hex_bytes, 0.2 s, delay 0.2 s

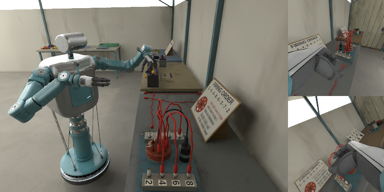R -209 306 891, 90 16 41, 42 -7 -90, 29, tips 15 25 124, 21 69 125, 4 69 125. L -1 370 1289, -43 76 -49, -71 4 70, 31, tips 15 -24 124, 21 -70 126, 4 -71 125. Base. Camera 699, -1 41 91, 100 2 0

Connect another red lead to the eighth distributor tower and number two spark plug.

800800800800800800B2580080080080080080080080080068B91984971E71593DABC800800800800800800800800800800800800
